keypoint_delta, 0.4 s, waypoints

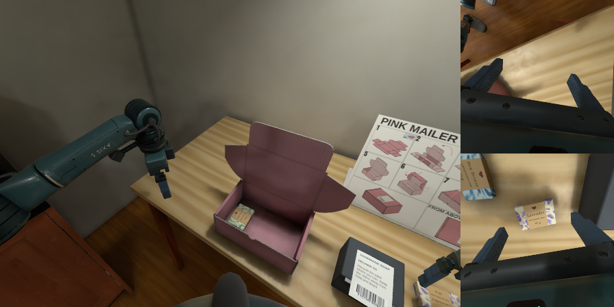R 480 497 133, -2 100 -2, -92 -1 39, 108. L -192 432 399, 1 100 1, -35 0 94, 110. Base. Head 0 40. Camera 575, 0 64 76, 100 0 0

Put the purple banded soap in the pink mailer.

R502552503501500499502501501 L500500500 B500500500 E500500
